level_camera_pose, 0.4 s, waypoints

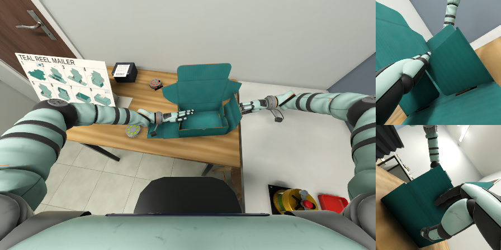R 252 493 359, -70 71 8, -71 -68 -18, 48, tips 13 8 105, 17 69 106, 3 69 105. L -25 569 339, 64 77 -3, -73 59 -34, 23, tips 40 -89 63, 22 -121 81, 4 -129 86. Base. Head 0 53. Camera 580, 0 87 50, 100 0 0
R563623340430571508429432482048t500500500i500500500m500500500 L494642335564577497427559466023t500500500i500500500m500500500 B500500500 E500500

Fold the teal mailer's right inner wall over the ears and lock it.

R546624339430571507429431483052t500499500i501503500m500502500 L493646335564577496427559465023t502502502m497502500
